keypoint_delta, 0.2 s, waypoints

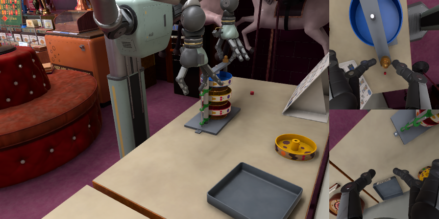R 80 338 867, -1 100 0, 91 1 41, 41, tips 0 -30 145, 23 102 129, 0 29 147, -23 98 133. L 262 324 1195, -3 100 -4, -59 2 81, 37, tips 0 28 145, 23 -103 129, 0 -26 147, -23 -100 132. Base. Camera 1385, -3 43 90, 100 6 0

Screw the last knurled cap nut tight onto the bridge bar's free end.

R500500500496500498504500502t500500499i500500500m500500500r500504496 L500501500505499493493500508t500495500i500500500m500505500r500497497 B500500500
